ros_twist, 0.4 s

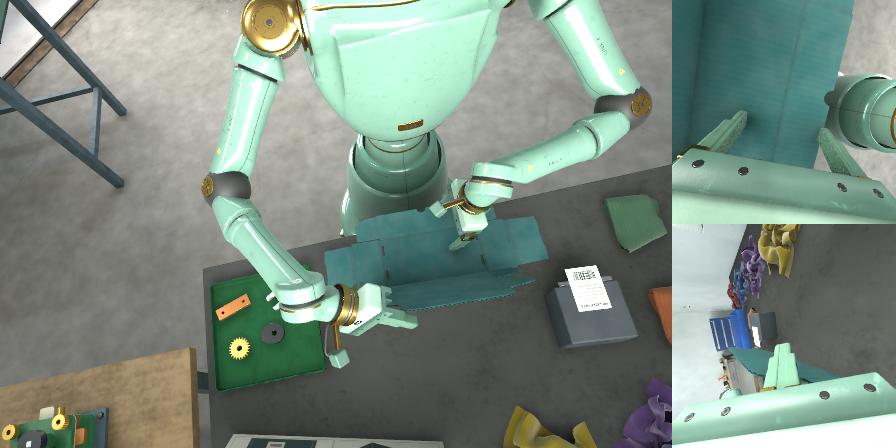R 600 -119 167, 25 78 -57, 7 -60 -79, 0. L 379 35 19, -6 -26 -96, -100 6 4, 99. Base. Camera 737 -170 941, -42 -5 -91, 18 97 -14

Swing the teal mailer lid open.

right_twist: {linear: {x: 0.169, y: -0.012, z: -0.186}, angular: {x: -0.22, y: -0.34, z: 0.03}}
right_gripper: {position: 0.000}
left_twist: {linear: {x: 0.001, y: 0.000, z: 0.046}, angular: {x: 0.00, y: 0.00, z: 0.00}}
left_gripper: {position: 0.100}
cmd_vel: {linear: {x: 0.000, y: 0.000}, angular: {z: 0.000}}
